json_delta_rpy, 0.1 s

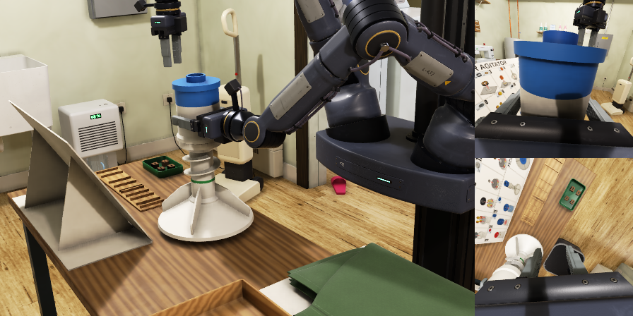R 416 -478 1107, 0 0 -100, -83 -56 0, 44. L 488 -239 1017, 17 -98 -1, -99 -17 0, 98. Base. Camera 1086 877 1356, -50 -80 -34, -83 55 -5

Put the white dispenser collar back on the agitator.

{"left": {"position": {"x": 0.5, "y": -0.4, "z": -2.4}, "grip": 0.80}}
